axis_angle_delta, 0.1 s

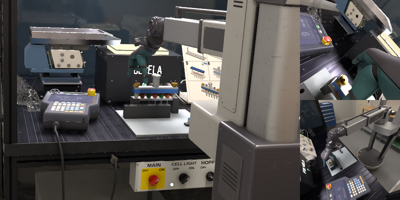R 854 144 148, 1 -1 -100, 95 30 0, 64, tips 15 -9 122, 16 104 118, 6 37 89, -8 31 78, -18 32 70. Base. Camera -930 640 509, 93 -29 -23, -28 -96 6

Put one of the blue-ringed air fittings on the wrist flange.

position: 0.0 -0.1 0.6; gripper: 6.1; thumb: 0.0 0.3 0.0; index: 0.0 -0.3 0.1; middle: 0.0 -0.1 -0.2; ring: 0.0 0.0 -0.1; little: 0.1 0.0 0.0
